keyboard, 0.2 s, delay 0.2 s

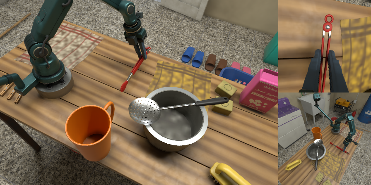R 53 577 633, 31 95 0, 86 -29 -42, 13. Camera 639, 5 80 60, 100 -7 0

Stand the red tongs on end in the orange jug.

> d6 r42 s26 i4 e3 l5 x13
